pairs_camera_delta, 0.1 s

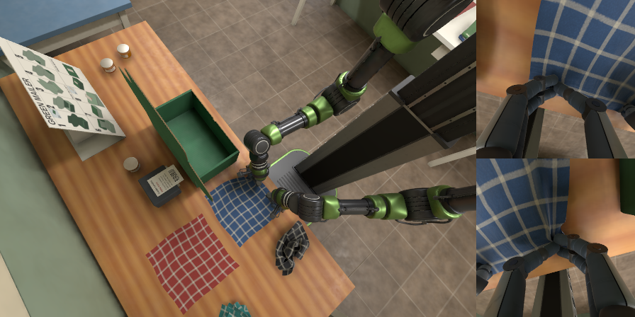R 64 80 959, -12 32 94, -37 -89 26, 0, tips 0 -3 139, 12 6 143, -12 8 144. L 150 187 933, -13 32 94, -78 -62 11, 0, tips 0 6 144, 12 -5 145, -12 -5 145. Base. Camera 934, 12 -32 -94

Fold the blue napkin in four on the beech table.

R: position x=+0 y=+1 z=+2 rotation rx=-0.1 ry=+0.1 rz=+0.0 thumb thumb_x=+0 thumb_y=+16 thumb_z=-9 index index_x=+0 index_y=-15 index_z=-8 middle middle_x=+0 middle_y=-17 middle_z=-8 | L: position x=+0 y=+0 z=+2 rotation rx=+0.0 ry=+0.1 rz=+0.0 thumb thumb_x=+0 thumb_y=-1 thumb_z=+1 index index_x=+0 index_y=+2 index_z=+1 middle middle_x=+0 middle_y=+1 middle_z=+1 | base forward=+0 left=+0 turn_left=+0.0
